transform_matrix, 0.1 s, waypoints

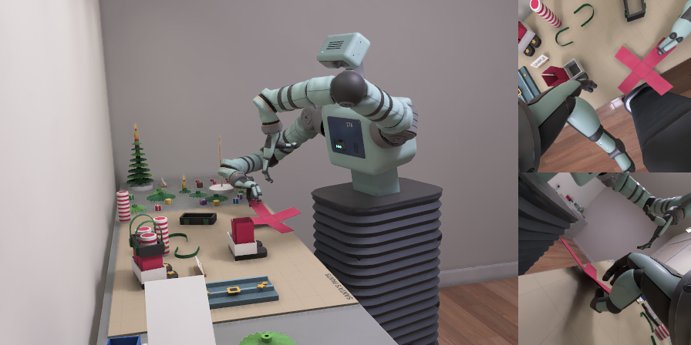R 381 -160 55, -3 50 -87, -6 86 50, 10, tips 14 22 91, 15 52 92, 5 37 62. L 381 47 236, -73 -1 -68, -68 -1 73, 81, tips 12 31 89, 18 -110 90, 4 -111 90. Base. Camera 1180 1436 539, -44 -87 -20, -89 46 -3
right matrix: -0.998 -0.057 -0.032 0.381 -0.066 0.864 0.499 -0.160 -0.001 0.500 -0.866 0.055; gripper: 0.010; thumb: 0.014 0.022 0.091; index: 0.015 0.052 0.092; middle: 0.005 0.037 0.062
left matrix: 0.013 -0.682 -0.731 0.381 -1.000 -0.011 -0.007 0.047 -0.004 0.731 -0.682 0.236; gripper: 0.081; thumb: 0.012 0.031 0.089; index: 0.018 -0.110 0.090; middle: 0.004 -0.111 0.090
base: 0.000 0.000 0.000

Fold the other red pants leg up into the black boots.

right matrix: -0.998 -0.055 -0.035 0.381 -0.065 0.851 0.522 -0.156 0.001 0.523 -0.852 0.062; gripper: 0.002; thumb: 0.015 0.027 0.091; index: 0.015 0.045 0.092
left matrix: 0.014 -0.686 -0.728 0.381 -1.000 -0.009 -0.010 0.046 0.000 0.728 -0.686 0.236; thumb: 0.013 0.031 0.089
base: 0.000 -0.001 0.000
